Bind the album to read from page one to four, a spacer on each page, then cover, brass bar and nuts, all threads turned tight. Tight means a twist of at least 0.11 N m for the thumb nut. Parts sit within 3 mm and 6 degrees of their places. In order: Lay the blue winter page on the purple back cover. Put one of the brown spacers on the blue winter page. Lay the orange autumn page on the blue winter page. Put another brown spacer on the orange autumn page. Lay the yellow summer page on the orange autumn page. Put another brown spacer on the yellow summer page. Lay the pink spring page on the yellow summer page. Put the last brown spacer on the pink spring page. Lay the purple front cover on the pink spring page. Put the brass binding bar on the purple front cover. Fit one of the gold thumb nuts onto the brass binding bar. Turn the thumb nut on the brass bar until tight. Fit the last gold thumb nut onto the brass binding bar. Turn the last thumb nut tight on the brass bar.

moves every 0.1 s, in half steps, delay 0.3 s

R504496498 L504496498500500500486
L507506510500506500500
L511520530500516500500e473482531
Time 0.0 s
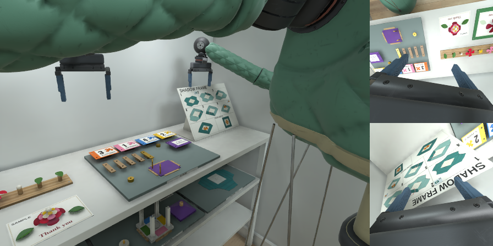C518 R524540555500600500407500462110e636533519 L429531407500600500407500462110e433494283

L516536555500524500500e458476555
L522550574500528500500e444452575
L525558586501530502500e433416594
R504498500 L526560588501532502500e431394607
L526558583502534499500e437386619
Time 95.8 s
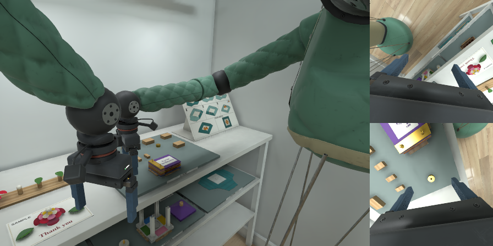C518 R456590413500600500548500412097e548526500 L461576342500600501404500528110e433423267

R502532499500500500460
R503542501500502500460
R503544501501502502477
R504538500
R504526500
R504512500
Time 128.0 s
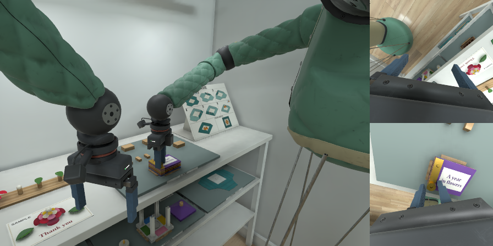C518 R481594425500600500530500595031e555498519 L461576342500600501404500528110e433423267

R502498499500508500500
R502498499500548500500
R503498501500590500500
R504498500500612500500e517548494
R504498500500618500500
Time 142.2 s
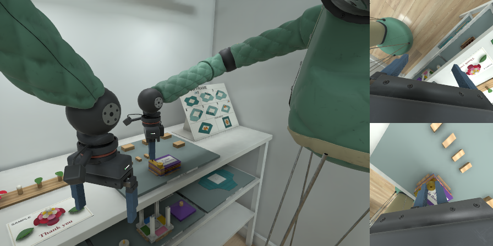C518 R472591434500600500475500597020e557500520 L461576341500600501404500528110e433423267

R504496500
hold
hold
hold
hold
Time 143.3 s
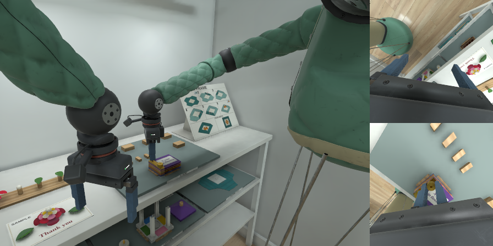C518 R472592434500600500475500597020e558501520 L461576342500600501404500528110e433423267

R504510500
R504506500
hold
hold
R502500499500546500500
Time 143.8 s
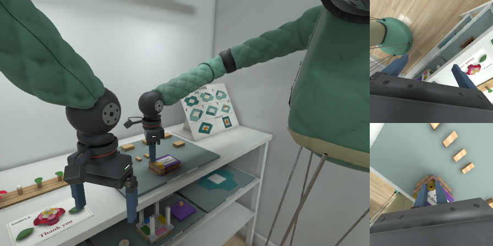C518 R472594434500600500475500597020e558502520 L461576342500600501404500528110e433423267

R502500499500592500500
R502500499498612501500
R504500498498614501500
R504500498498616501500e514546488
R504500498500614500500
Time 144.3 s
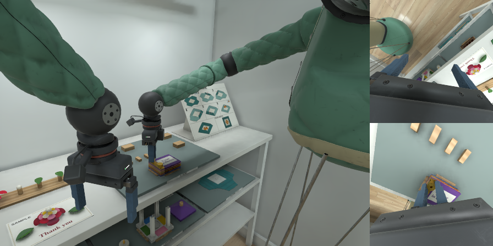C518 R472594434500600500526500596020e561508519 L461576342500600501404500528110e433423267

R502500499500614500500
R501500497498616501500
R502500499498614501500
R502500499500612500500
R502500499500614500500e512548478
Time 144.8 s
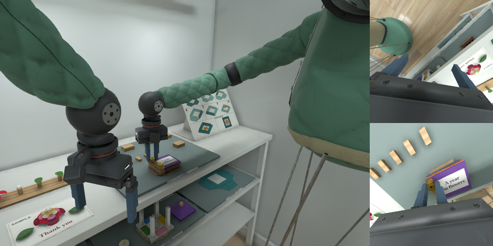C518 R472594434500600500594500535020e565517517 L461576342500600501404500528110e433423267

R502500499498614501500
R502498499498614501500
R502498499500612500500
R502498499500612500500
R503498501500612500500
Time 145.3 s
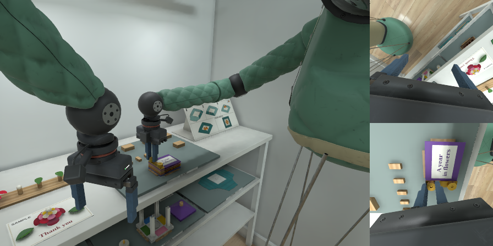C518 R472594434500600500578500437020e570530513 L461576342500600501404500528110e433423267

R503498501500614500500e514554466
R503498501500614500500
R502498499500614500500
R502498499501612502500
R503500501501614502500e515554450
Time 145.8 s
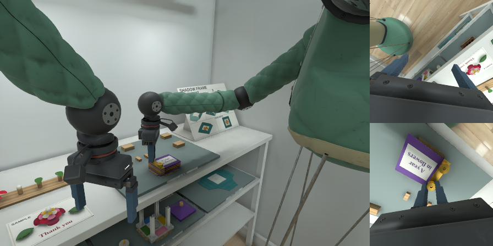C518 R472594434500600500485500401020e576545506 L461576342500600501404500528110e433423267

R504498500500614500500
R504498500500612500500
R503498501500612500500
R502498499501614502500e511556432
R504498498501604502500
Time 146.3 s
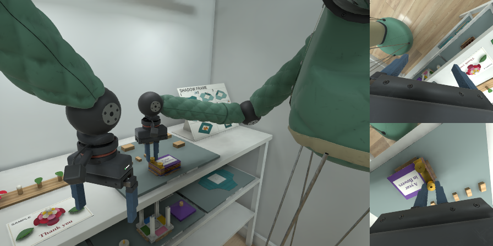C518 R472594434500600500408500462020e581560494 L461576342500600501404500528110e433423267

R504498498500568500500
R503498501500526500500
R503498501
hold
R503498501500498500511
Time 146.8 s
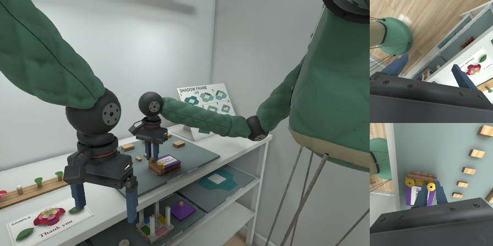C518 R472594434500600500409500541020e586574478 L461576341500600501404500528110e432423267

hold
hold
hold
R502498499500492500500
R502496499500454500500
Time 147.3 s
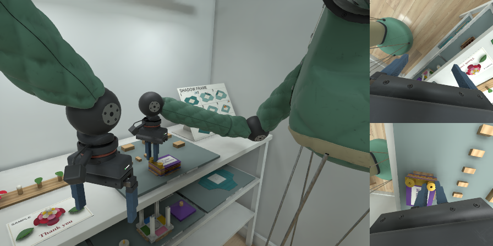C518 R472594434500600500409500541031e586574477 L461576342500600501404500528110e432423268

R502496499500410500500e476450564
R503496501500388500500
R504498503500384500500
R503496501498384501500e474436560
R502496499498382501500
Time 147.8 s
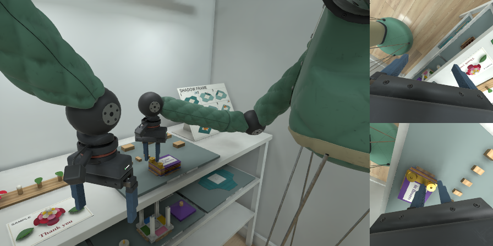C518 R472594434500600500400500498031e584569484 L461576341500600501404500528110e433423267

R502496499500386500500
R504496498500386500500
R503496501499384498500e471438539
R503496501499384498500
R502496499498382501500
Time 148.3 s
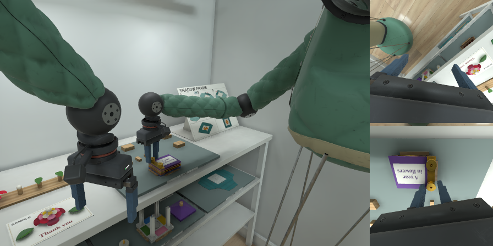C518 R472594434500600501463500407031e578550502 L461576342500600501404500528110e433423267

R504498498498384501500
R503496501500384500500e471442526
R503496501500382500500
R503496501500382500500
R502496499500382500500
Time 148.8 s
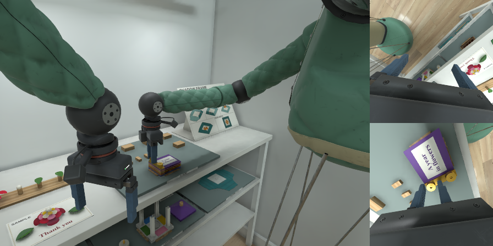C518 R472594434500600500555500416031e574538510 L461576342500600500404500528110e433423267

R502496499500384500500
R502496499499386498500
R504498500499382498500e469450509
R503496501500384500500
R503496501498384501500
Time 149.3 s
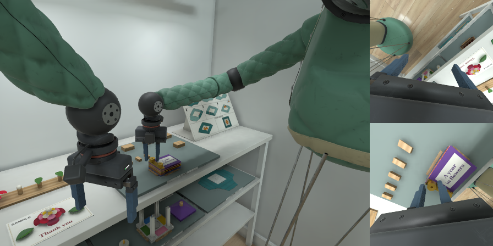C518 R472594434500600500600500509031e567523516 L461576342500600501404500528110e433423267

R502496499498390501500
R503498501500432500500
hold
hold
hold
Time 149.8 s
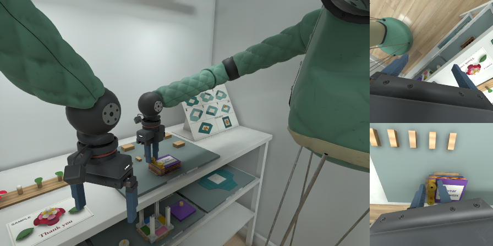C518 R472594434500600500545500589031e562511519 L461576342500600501404500528110e433423267

R503496501500500500479
hold
hold
hold
hold
hold
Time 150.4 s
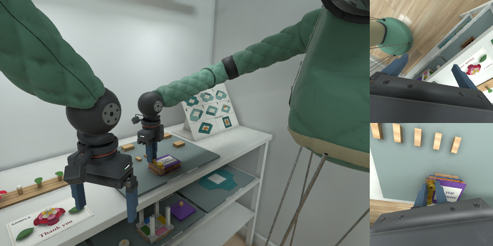C518 R472594434501600500541500591020e561509519 L461576342500600501404500528110e433423267

R504498498500526500500
R504498498500572500500
R504498498500604500500e512540489
R504498500501614502500
R502498499501618502500
R504498498500620500500
R504498498500618500500
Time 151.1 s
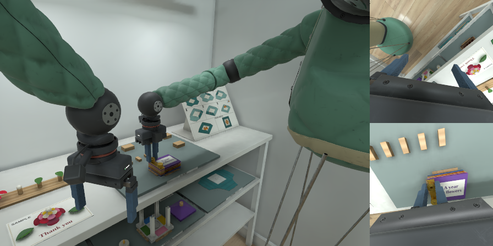C518 R472594434501600500576499564020e563514518 L461576342500600501404500528110e433423267

R502498499498618501500e516552478
R502498499498618501500
R502498499500618500500
R502498499500616500500
R502498499500618500500
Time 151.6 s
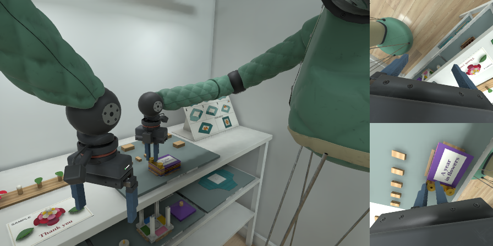C518 R472594434500600500588500453020e570530513 L461576342500600501404500528110e433423267

R502498499501618502500e515554468
R502498499501616502500
R502498499498616501500
R502498499498618501500
R502498499500616500500e512556453
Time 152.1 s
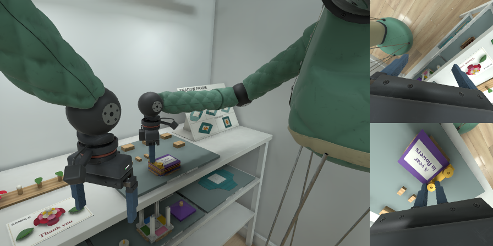C518 R472594434500600500510500401020e575542507 L461576342500600501404500528110e433423267

R502498499500616500500
R502498499501614502500
R502498499501618502500
R503496501500618500500e510558430
R502496499500618500500
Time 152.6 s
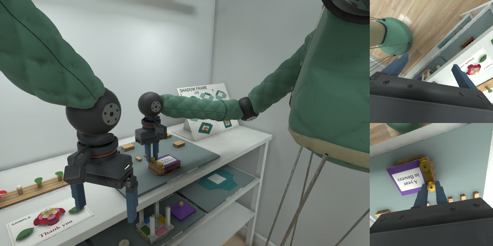C518 R472594434500600500412500452020e582561493 L461576342500600501404500528110e433423267

R502498499500592500500
R502498499500546500500
hold
R503496501500500500500
hold
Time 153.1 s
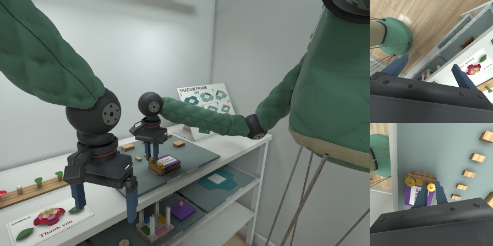C518 R472594434500600500410500543020e586574477 L461576341500600501404500528110e433423267

R503496501500500500511
hold
hold
hold
R504498498500474500500e487482522
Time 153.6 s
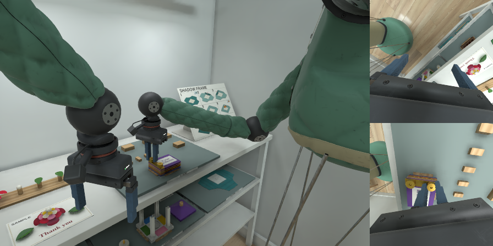C518 R472594434500600500411500545020e586574477 L461576342500600500404500528110e433423268

R502498499500428500500
R502496504500396500500
R504496503500386500500e476436568
R504496500498384501500
R503496501498384501500
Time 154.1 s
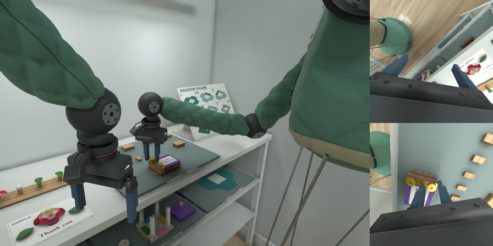C518 R472594434500600500402500522031e584570482 L461576341500600501404500528110e433423267

R504498498498384501500e472438552
R503496501500382500500
R503496501500382500500
R503496501499386498500
R502496499499384498500
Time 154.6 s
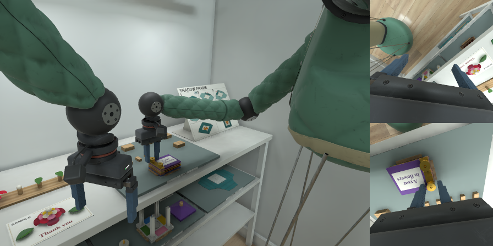C518 R472594434500600500433500426031e580554499 L461576342500600500404500528110e433423267

R502496499498384501500e471442531
R504498500498382501500
R505496502500384500500
R504496500500384500500
R502496499500386500500
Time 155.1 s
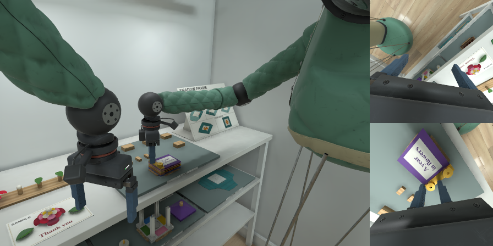C518 R472594434500600500533500406031e574538509 L461576342500600501404500528110e433423267

R502498499500382500500e469446514
R503496501500384500500
R503496501500386500500
R503496501500384500500
R502496499499384498500
